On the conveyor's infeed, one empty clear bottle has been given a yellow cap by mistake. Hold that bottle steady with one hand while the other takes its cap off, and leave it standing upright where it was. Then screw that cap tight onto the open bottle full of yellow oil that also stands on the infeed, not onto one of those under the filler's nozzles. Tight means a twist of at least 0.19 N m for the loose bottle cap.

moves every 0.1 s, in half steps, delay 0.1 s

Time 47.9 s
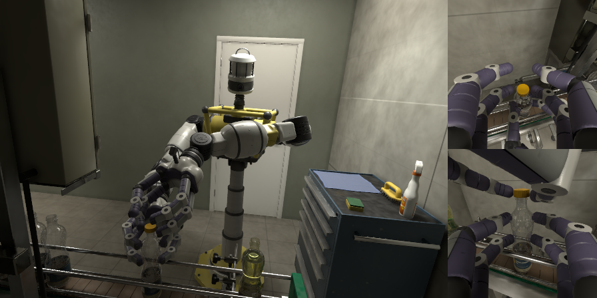C515 R455619397519509402402500481044t530465733i529534733m471530733r471469734e415630593 L456592393458543420412502547042t529534735i529466735m471466735r471534735e597544514

L504500498504548502500
L504496498502540504500
L504494496502532504500
L502496496502528502500
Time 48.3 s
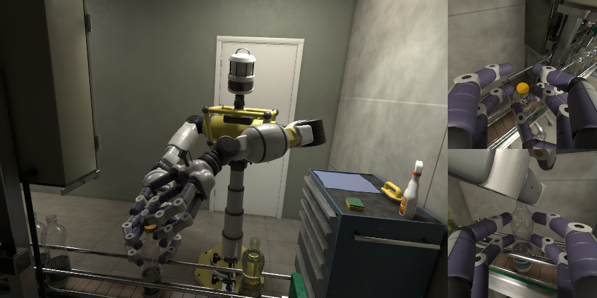C515 R455619397519509402402500481044t530465733i529534733m471530733r471469734e415630593 L455592394436544437430501571042t529534735i529466735m471466735r471534735e607547512

L502496496500526502500
L500498496500526502500
L501498494500528502500e501586492
L501498494500530502500e485592493
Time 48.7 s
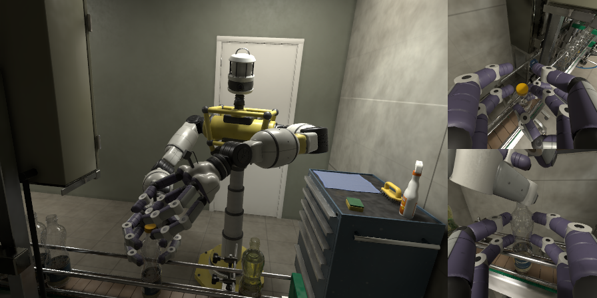C515 R455619397519509402402500481044t530465733i529534733m471530733r471469734e415630593 L455592394426545450444501583042t529534735i529466735m471466735r471534735e608559510

Re500500500 L503502494500532502500e466586497
Ri501472490m501473490r501527490 L501500494500532502500t500495500i500505500m500505500r500495500
Ri501472490m501473490r501527490 L499504494500530502500
R498500500i501472490m501473490r501527490 L497502494500526504500t500495500i500505500m500505500r500495500
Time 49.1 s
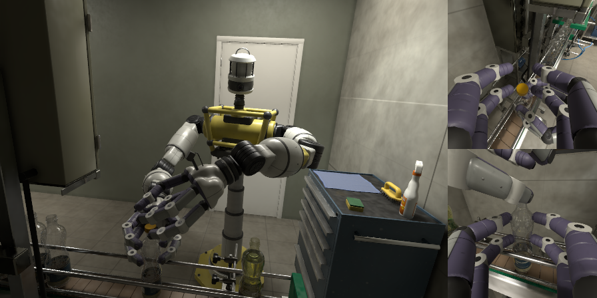C515 R455619397519509402402500481044t530465733i529534733m471530733r471469734e416630593 L455591394416545469465500594037t529531735i529468735m471468735r471532735e598570510

Ri501472490m501473490r501527490 L498504498500518502500t500495500i500505500m500505500r500495500
Ri501472490m501473490r501527490 Lt500497499i500505499m500505499r500496499
Ri501472490m501473490r501527490 Lt500489496i500516494m500516494r500484494
Ri501472490m501473490r501527490 L498500498500498500500t500483493i500526489m500527489r500473489
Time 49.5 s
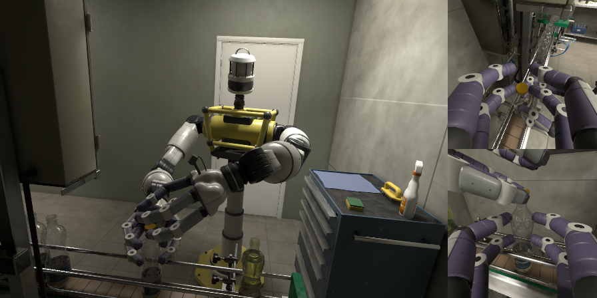C515 R455619397519509402402500481044t530465733i529534733m471530733r471469734e415630593 L455592394413544479477500597027t529526734i529474735m471473735r471527735e588570512

Ri501472490m501473490r501527490 Lt500484494i500523490m500527489r500473489
Ri501472490m501473490r501527490 Lt500493498i500511496m500524491r500476491
Ri501472490m501473490r501527490 Lt500512505i500483507m500500501r500499501
Ri501472490m501473490r501527490
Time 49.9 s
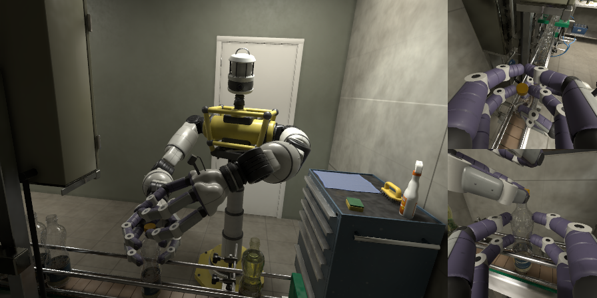C515 R455619397519509402402500481044t530465733i529534733m471530733r471469734e415630593 L455592394413544478476500597000t529513730i529492727m471475734r471526734e589570512

Ri501472490m501473490r501527490 Lt500510504i500485506r500498501
Ri501472490m501473490r501527490 L500498500
Ri501472490m501473490r501527490 Lm500502500
Ri501472490m501473490r501527490 Lm500503500r500496500
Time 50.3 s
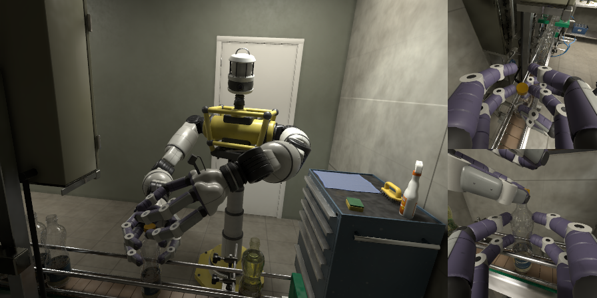C515 R455619397519509402402500481044t530465733i529534733m471530733r471469734e415630593 L455592394413544478476500597023t529525734i529476734m471473735r471527735e589570512

Ri501472490m501473490r501527490
Ri501472490m501473490r501527490 Lm500504499r500495499
Ri501472490m501473490r501527490 L500498498500498500500
Ri501472490m501473490r501527490 L500498498500488500500r500495498
Ri501472490m501473490r501527490e500500498 L500498500498478500500m500505498e579518485
